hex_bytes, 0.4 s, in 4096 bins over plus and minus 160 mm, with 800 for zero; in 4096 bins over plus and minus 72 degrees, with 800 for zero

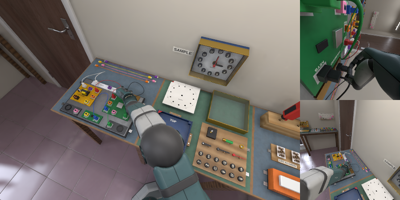R -136 704 510, 24 58 78, -93 -11 36, 0, tips 18 40 105, 19 50 106, 7 43 68. Base. Head 77 58. Camera 744, 0 85 53, 100 0 0

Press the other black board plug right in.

7CC8127E2800800800FFF7EB73987F7D18E68808028017FE8008007FF800800
